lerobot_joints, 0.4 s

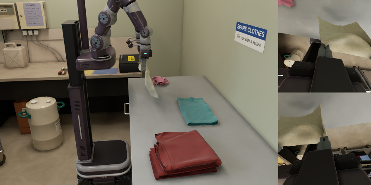R joints 25 24 -5 131 0 37 -23, 319 -315 1083, -10 4 -99, -5 -100 -4, 4. L joints -50 36 -4 106 0 43 47, 327 -126 1083, 0 1 -100, -4 -100 -1, 4. Torso joints 813. Base. Camera 167 -1796 1534, 8 92 -38, 100 -9 -2
{"right_j1.pos": 25.5, "right_j2.pos": 23.6, "right_j3.pos": -5.5, "right_j4.pos": 131.5, "right_j5.pos": -0.4, "right_j6.pos": 36.6, "right_j7.pos": -22.7, "right_grip.pos": 5, "left_j1.pos": -49.6, "left_j2.pos": 35.5, "left_j3.pos": -3.7, "left_j4.pos": 105.6, "left_j5.pos": -0.2, "left_j6.pos": 42.9, "left_j7.pos": 47.4, "left_grip.pos": 4, "t1.pos": 812.5, "forward.pos": 0.0, "left.pos": 0.0, "turn_left.pos": 0.0}

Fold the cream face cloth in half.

{"right_j1.pos": 24.9, "right_j2.pos": 24.7, "right_j3.pos": -5.6, "right_j4.pos": 130.2, "right_j5.pos": -0.5, "right_j6.pos": 37.1, "right_j7.pos": -22.1, "right_grip.pos": 3, "left_j1.pos": -49.0, "left_j2.pos": 36.4, "left_j3.pos": -3.9, "left_j4.pos": 104.6, "left_j5.pos": -0.3, "left_j6.pos": 43.3, "left_j7.pos": 46.9, "left_grip.pos": 4, "t1.pos": 812.5, "forward.pos": -60.4, "left.pos": 0.0, "turn_left.pos": 0.1}
